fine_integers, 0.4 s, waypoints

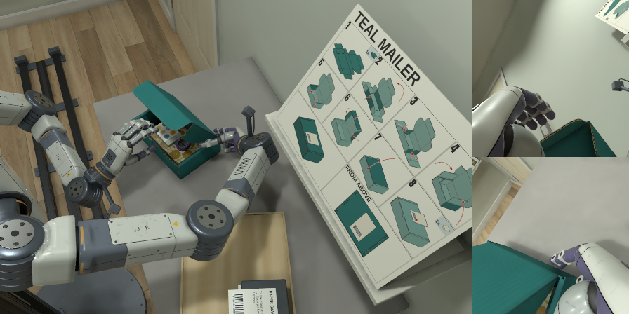R 612 -61 84, -57 73 -37, 78 34 -54, 96, tips 15 -12 123, 24 105 125, 7 106 125, -10 40 67, -21 39 60. L 448 -20 192, 97 0 -25, -25 -1 -97, 54, tips 15 -12 124, 21 -82 126, 4 -82 125, -13 -82 122, -27 -84 110. Base. Camera 170 -659 1096, 37 41 -83, 74 -67 0
61199,-6079,8382,-13472,-14135,-1949,9600,1458,-1225,12296,2358,10459,12471,653,10585,12522,-1030,3967,6665,-2123,3922,6013,44755,-2011,19161,-13991,13876,-10816,5447,1486,-1232,12422,2134,-8167,12582,383,-8191,12546,-1269,-8181,12173,-2745,-8356,10972,0,0,0

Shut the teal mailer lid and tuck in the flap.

61198,-6064,8346,-13489,-14119,-1955,9600,1461,-1236,12315,2357,10535,12479,638,10548,12528,-1058,4001,6694,-2087,3921,5998,48524,-1999,20893,-13152,13180,-11498,5434,1479,-1238,12423,2139,-8171,12580,382,-8207,12549,-1272,-8129,12171,-2694,-8302,10968,3,-3,1
